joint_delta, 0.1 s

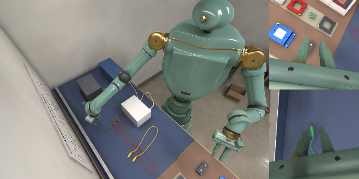R joints 34 33 -3 60 49 -112 118, 469 -550 875, -5 -29 -96, -100 10 2, 24. L joints 22 32 -26 124 54 -103 62, 486 206 1015, 63 -11 -76, -17 -99 0, 24. Torso joints 418. Base. Camera 798 -79 1778, -58 -25 -77, -36 93 -3

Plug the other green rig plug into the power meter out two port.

R519488471439455574493500 L500501500500500501499500 B500500500
